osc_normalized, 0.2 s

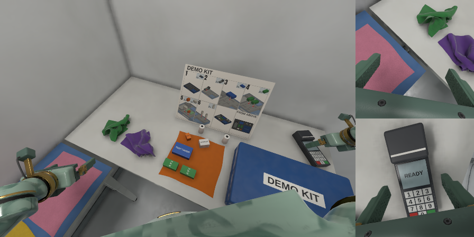R 283 -716 66, 24 -4 -97, -14 -99 1, 85. L 353 298 178, 67 1 -74, -1 -100 -2, 110. Base. Head -12 52. Camera 115 -15 648, 61 -12 -78, -20 -98 0

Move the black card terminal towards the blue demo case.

[0.000, 0.000, -0.017, 0.000, 0.000, 0.000, -0.55, 0.000, 0.000, 0.000, 0.000, 0.000, 0.000, -1.00, 0.000, 0.000, 0.000, 0.000, 0.000]
